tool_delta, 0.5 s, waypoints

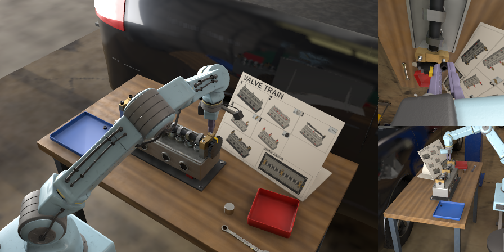R 73 824 976, 1 100 0, 25 0 97, 12. Base. Camera 1030, 0 64 77, 100 0 0

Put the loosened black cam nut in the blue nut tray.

R507501481500500508488 B500500500
